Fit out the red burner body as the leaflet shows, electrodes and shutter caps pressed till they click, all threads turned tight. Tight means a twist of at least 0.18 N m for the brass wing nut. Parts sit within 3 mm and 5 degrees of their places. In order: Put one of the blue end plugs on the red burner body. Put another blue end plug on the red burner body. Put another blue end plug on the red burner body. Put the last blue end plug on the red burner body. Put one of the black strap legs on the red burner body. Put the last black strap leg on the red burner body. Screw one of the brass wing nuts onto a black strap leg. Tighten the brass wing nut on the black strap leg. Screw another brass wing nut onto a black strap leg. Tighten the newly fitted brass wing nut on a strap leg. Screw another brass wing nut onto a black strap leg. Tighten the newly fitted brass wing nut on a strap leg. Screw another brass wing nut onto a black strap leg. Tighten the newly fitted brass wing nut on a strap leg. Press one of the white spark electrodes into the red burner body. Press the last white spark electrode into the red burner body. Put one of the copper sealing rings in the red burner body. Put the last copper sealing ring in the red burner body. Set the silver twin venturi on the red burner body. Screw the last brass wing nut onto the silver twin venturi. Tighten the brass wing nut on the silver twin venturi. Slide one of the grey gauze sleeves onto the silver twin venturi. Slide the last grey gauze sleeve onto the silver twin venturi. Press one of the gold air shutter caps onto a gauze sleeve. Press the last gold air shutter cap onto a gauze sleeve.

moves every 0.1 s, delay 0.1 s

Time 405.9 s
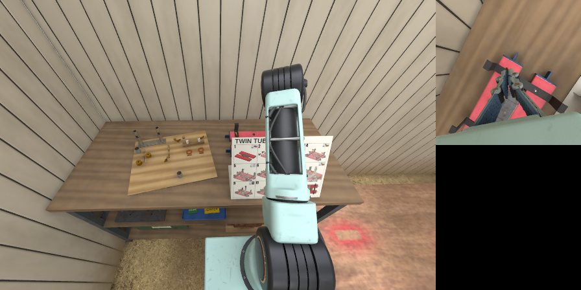C549 R584657420522595523571500430003e538548334 E498548

R495517497499500500500
R496515497
R498512499
R500509500
R500508500
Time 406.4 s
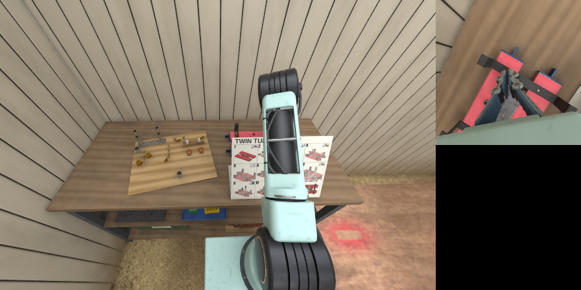C549 R582665419522595522571500430003e537551336 E498548

hold
R499502500
hold
hold
R499501499500500500540
hold
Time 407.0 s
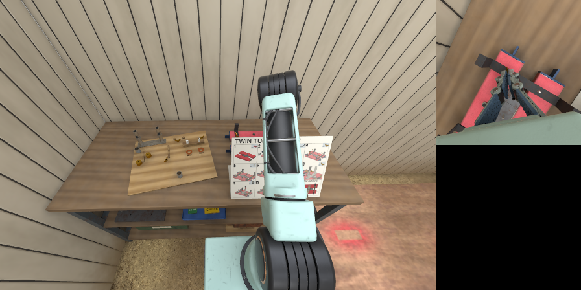C549 R582667419522595522571500430003e537552336 E498548

hold
R501501500
hold
hold
hold
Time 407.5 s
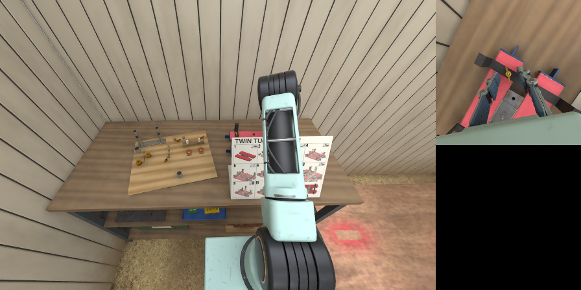C549 R582667419522595522571500430046e537552336 E498548

hold
R500500501498500502500
R500500501495500505500
R502500502491499508500
R502500502488497511500
R502500502487495513500
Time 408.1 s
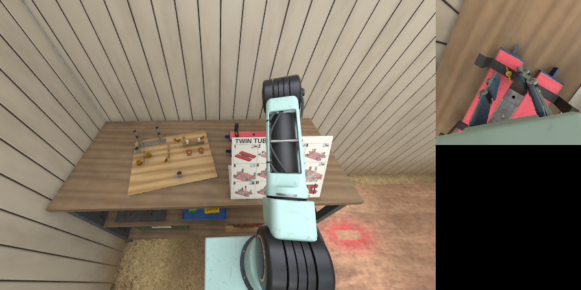C549 R582667419513598512572499431046e546560339 E498548

R502500501490482509500
R501501500494466505500
R500500500497456502500
R501500501499451501500
R500500501500449500500
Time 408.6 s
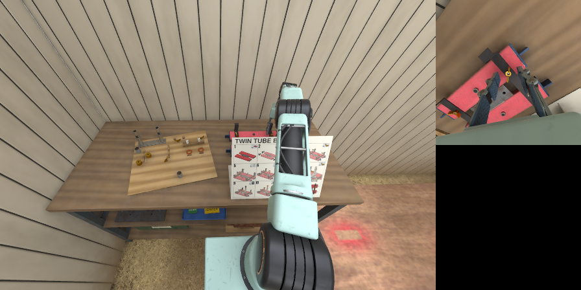C549 R583667420500600500598500478046e556573340 E498548

R500500500500449500500
R499500500500450500500
R500500500500449500500
R500500500500449500500
R500500500500449500500
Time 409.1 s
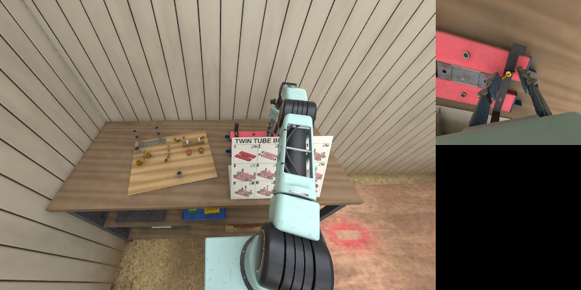C549 R583667420500600500573500568046e558573339 E498548

R500500500500449500500
R500500500500449500500
R500500500500450500500
R500500500500450500500
R500500500500452500500
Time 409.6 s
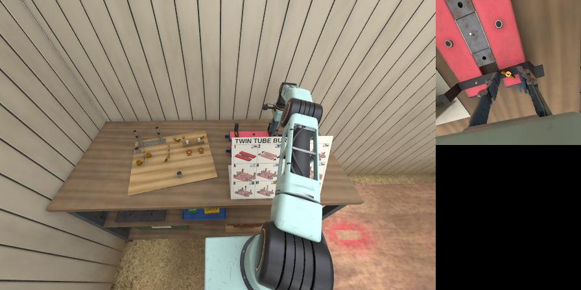C549 R583667420500600500485500599046e561572338 E498548

R500500500500456500500
R500500500500468500500
R500500500500480500500
R500500500500490500500
hold
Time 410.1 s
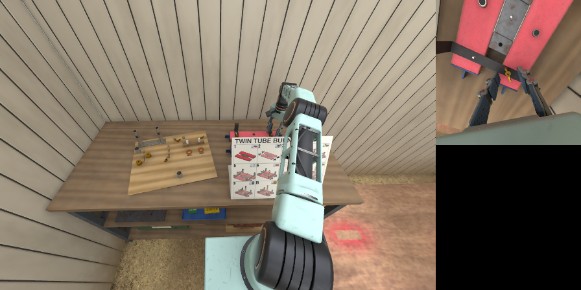C549 R583667420500600500430500572046e562572337 E498548

hold
R501501500500500500500
R501501499500500500460
R501501499500500500460
R500500500500500500460
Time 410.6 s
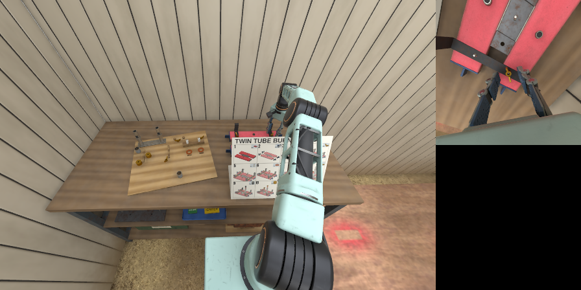C549 R583667420500600500429500571043e563572337 E498548

R500500500500500500462
hold
hold
hold
hold
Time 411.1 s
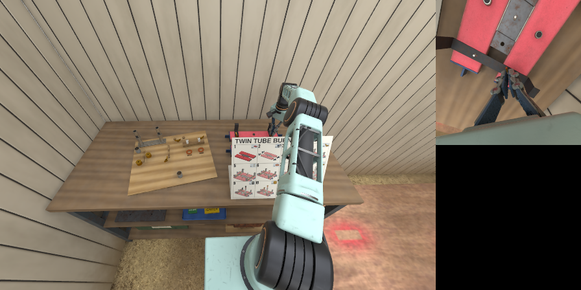C549 R583667420500600501429500571003e563572337 E498548

R500501500499503500500
R500501500500517500500
R500501499500534500500
R500501499500547500500
R500501499500554500500
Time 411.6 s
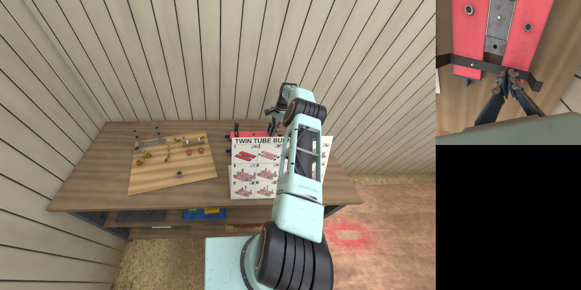C549 R583667420500600501467500595003e562572338 E498548

R500501500500557500500
R500501500499557500500
R501501500499558500500
R501501500500558500500
R501501500500557500500
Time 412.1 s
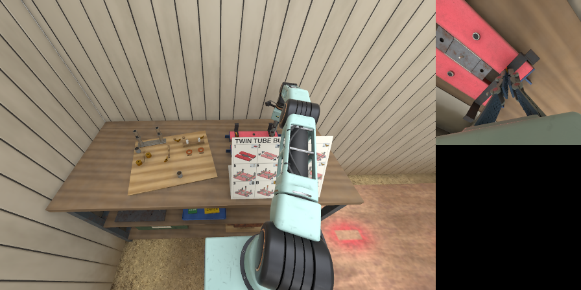C549 R583667420500600500569500572003e559573339 E498548

R501501500500557500500
R501501500500558499500
R501501500500557499500e490500502
R501501500500557500500
R501501500500558500500
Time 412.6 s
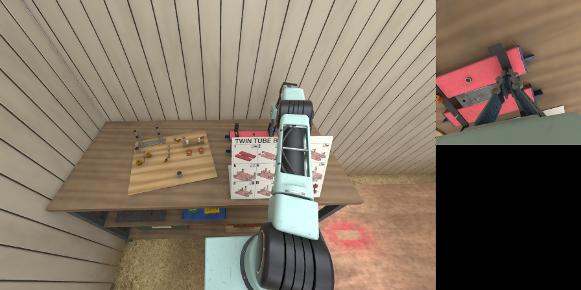C549 R583667420499600500596500471003e555573340 E498548

R501501500500557499500
R501501500500558499500
R501501500500559500500
R501501499500558500500
R501501499500558499500
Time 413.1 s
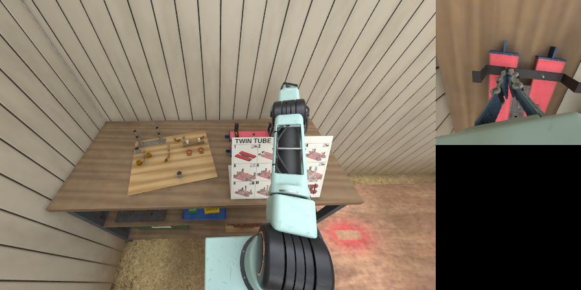C549 R583667420499600500517500402003e552573341 E498548

R501501499499557500500
R502501499499558500500
R501501499500558499500
R501501499500558499500
R501501499499557500500
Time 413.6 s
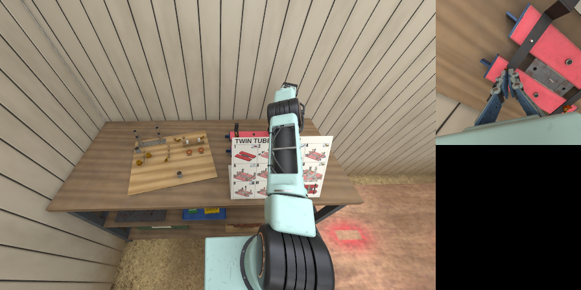C549 R583667420500600501421500439003e550574341 E498548

R501501499499551500500
R501501499500541499500
R501501499500524499500
hold
hold
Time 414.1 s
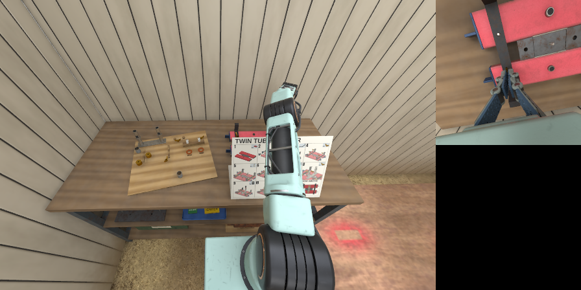C549 R583667420500600501400500496003e548575342 E498548

hold
R501501499499500500540
hold
hold
R499502500500499500500
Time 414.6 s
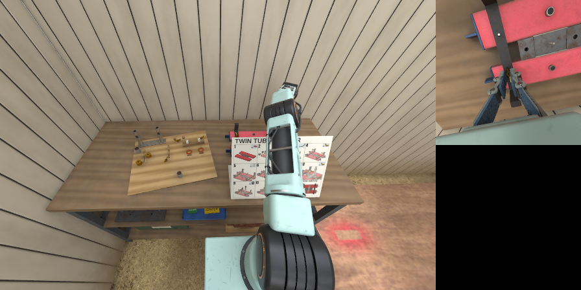C549 R584667420500600500400500497025e549576342 E498548

hold
hold
R500499500
hold
R500500500500491500500
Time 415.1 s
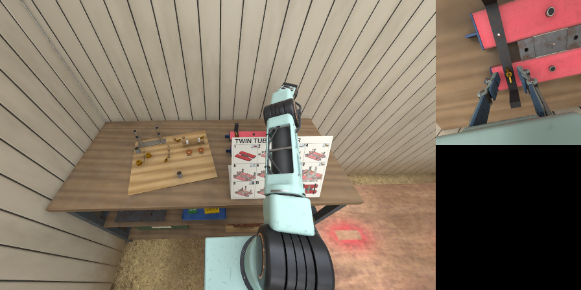C549 R583668419500600500400500496046e548576342 E498548

R500500500500476500500
R500500500500462500500
R500500500500453500500
R500499500500448500500
R500499500500446500500
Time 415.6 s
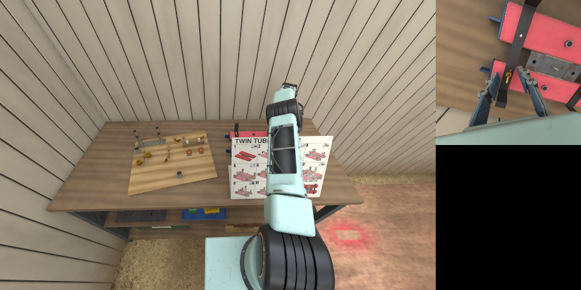C549 R583668419500600500428500430046e550574341 E498548

R499500500500445500500
R499500500500446500500
R500499500500446500500
R501500500500446500500e503500500
R500500500500446500500
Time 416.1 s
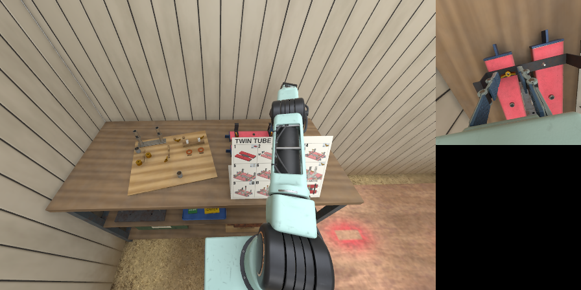C549 R583667420500600500514500401046e552573341 E498548

R499501500499446500500
R500500499499446500500
R501500499500446500500
R500500500500446500500
R500500500500447500500
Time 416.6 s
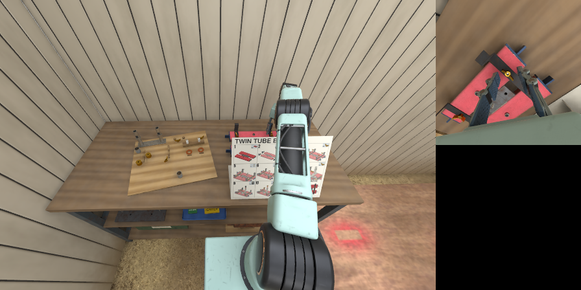C549 R583668419500600500596500471046e555572340 E498548

R500500500500446500500
R500499500500446500500
R500499501500447500500
R501500500499447500500
R500501499499446500500
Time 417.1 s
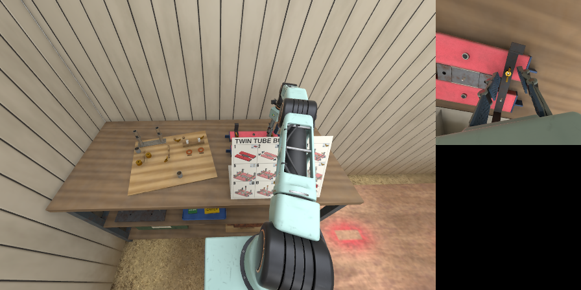C549 R583667419500600500574500567046e558573339 E498548

R499500500500446500500
R500500500500450500500
R501500500500457500500
R500500500500469500500
R500500500500486500500
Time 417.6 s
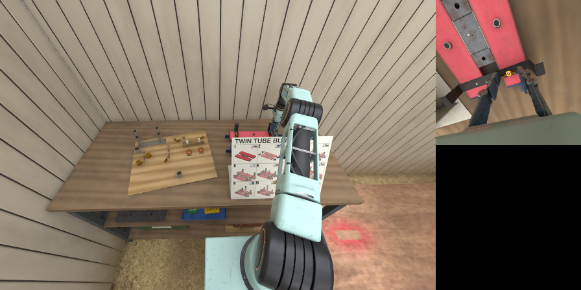C549 R583668419500600500498500600046e560572338 E498548

R500500500500497500460
R500500500500500500460
R500500500500500500460
R500500500500501500461
hold
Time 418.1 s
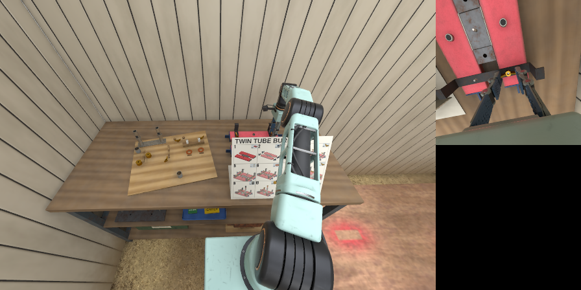C549 R583668420500600500496500600035e561572338 E498548

hold
R500500499500509500500
R500500499500525500500
R500500499500540500500
R500500499500551500500
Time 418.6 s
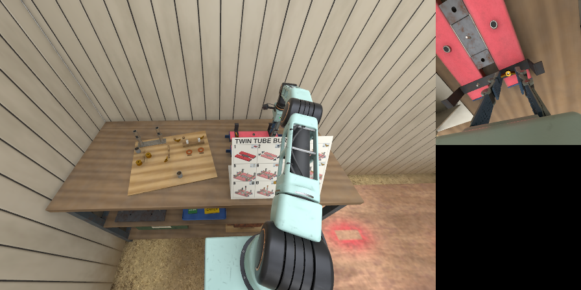C549 R583668419500600500521500598035e560572338 E498548

R500500499500557500500
R500500500500558500500
R500500500500557500500
R500500500500557500500
R500500500500557500500
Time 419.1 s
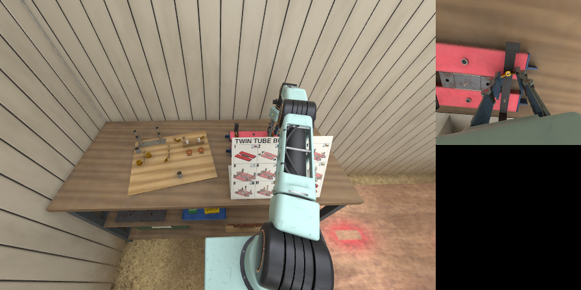C549 R583668419500600500598500518035e557573339 E498548

R500500500500557500500
R501500500500556500500
R501500500500557500500
R501500500500557500500
R501500500500558500500
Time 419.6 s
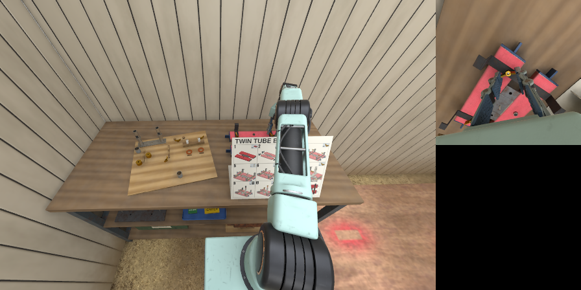C549 R583668419499600500570500428035e555573340 E498548

R501499500500557499500e491501502
R501499500500557499500
R501499499500557499500
R501499499500557499500
R501499499500558500500
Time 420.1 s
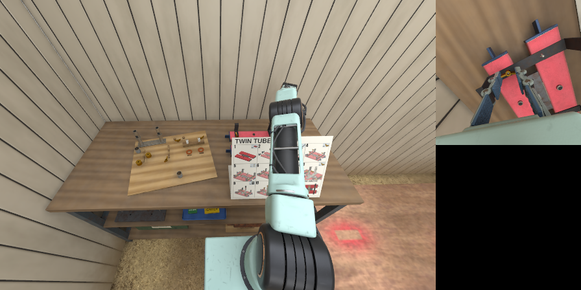C549 R583668419500600500469500405035e551574341 E498548

R501499499500557500500
R501499499499557500500
R501499499499557500500
R501499498499553500500
R501499498499547500500
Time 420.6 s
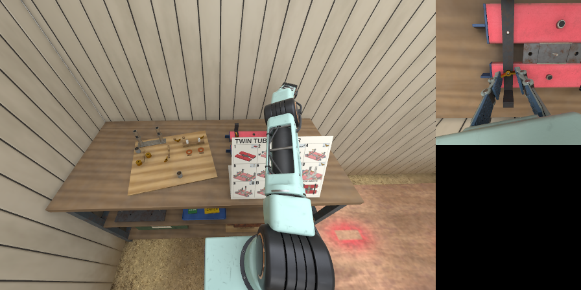C549 R583668420500600501401500483035e549575342 E498548

R500499498499533500500
R500499498500514500500
R500499498500504500500
hold
hold
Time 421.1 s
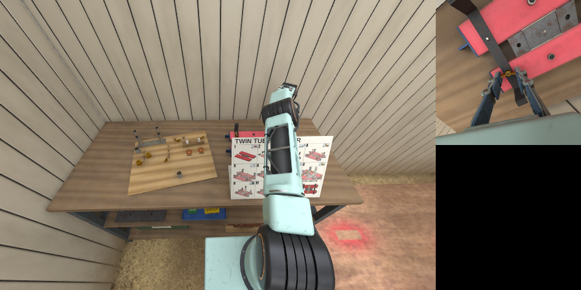C549 R583668420500600501403500523035e547575342 E498548

R500499498499499500511
hold
hold
R500500500
R500501501500491500500
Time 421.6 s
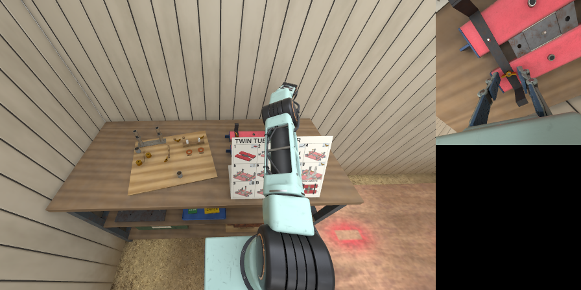C549 R583667419500600500403500522046e547575342 E498548

R500500500500476500500
R500500500500462500500
R500500500500452500500
R500500500500447500500
R500500500500445500500
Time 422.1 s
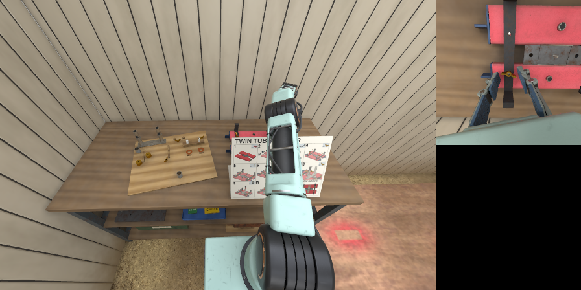C549 R583668419500600500408500460046e549575342 E498548

R500500500500446500500
R500499500500446500500e502500501
R500499500500446500500
R499500500500446500500
R500500500500446500500
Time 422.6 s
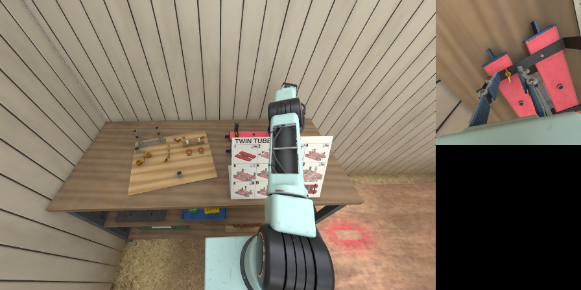C549 R583667419500600500487500401046e550574341 E498548

R500500500499446500500
R500500500499445500500
R500501500500446500500
R500500500500447500500
R500500500500446500500
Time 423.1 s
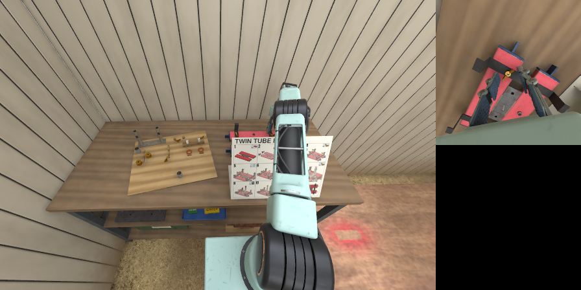C549 R583667420500600500585500447046e554573340 E498548

R500500500500447501500
R500500500499447500500
R500500500500446500500
R499500500500446500500
R500500500500446500500
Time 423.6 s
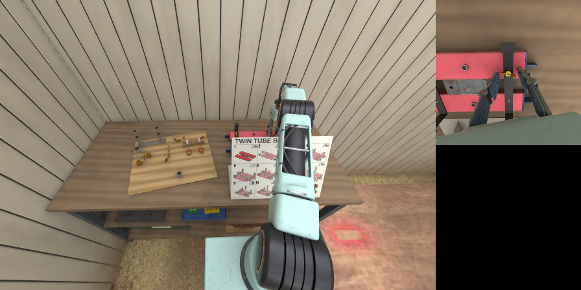C549 R583668420500600500593500536046e556573339 E498548

R500500500500446500500
R500500500500450500500
R500500500500456500500
R501500500500469500500
R500500500500487500500
